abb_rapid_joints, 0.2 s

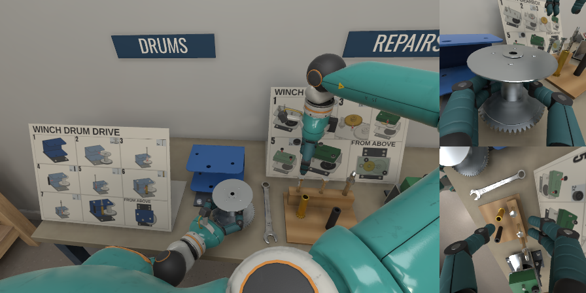R joints 98 99 -85 106 -77 82 -125, 423 -423 196, 1 -1 -100, 89 -46 1, 55, tips 0 -39 146, 12 34 147, -12 34 146. L joints 39 6 -68 103 -35 -48 148, 389 -224 76, 72 -67 -19, -68 -73 -1, 32, tips 0 24 144, 12 -26 146, -12 -25 146. Torso joints 463. Base. Camera -11 -182 648, 75 -4 -66, -10 -99 -6
T_ROB_R: MoveAbsJ [98.1,98.6,-85.2,106.2,-76.6,82.4,-124.7], vmax, fine, tool0;
T_ROB_R: g_MoveTo 55.3;
T_ROB_R: Set_thumb [0.0,-38.7,145.7];
T_ROB_R: Set_index [11.5,33.8,146.5];
T_ROB_R: Set_middle [-11.5,33.6,146.4];
T_ROB_L: MoveAbsJ [39.0,5.8,-67.5,102.9,-34.6,-48.1,148.1], vmax, fine, tool0;
T_ROB_L: g_MoveTo 32.0;
T_ROB_L: Set_thumb [0.0,23.5,144.4];
T_ROB_L: Set_index [11.5,-25.9,146.2];
T_ROB_L: Set_middle [-11.5,-25.2,146.0];
Set_torso [463.4];
Set_base [0.0,0.0,0.0];

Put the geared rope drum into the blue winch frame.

T_ROB_R: MoveAbsJ [96.0,97.7,-85.8,105.7,-76.9,80.5,-136.0], vmax, fine, tool0;
T_ROB_R: g_MoveTo 52.6;
T_ROB_R: Set_thumb [0.0,-37.7,145.7];
T_ROB_R: Set_index [11.5,36.8,146.5];
T_ROB_R: Set_middle [-11.5,36.6,146.4];
T_ROB_L: MoveAbsJ [39.2,5.8,-67.5,103.3,-34.4,-48.4,148.0], vmax, fine, tool0;
T_ROB_L: g_MoveTo 17.2;
T_ROB_L: Set_thumb [0.0,-12.6,125.4];
T_ROB_L: Set_index [11.5,6.0,133.3];
T_ROB_L: Set_middle [-11.5,6.8,132.1];
Set_base [0.3,0.0,0.0];
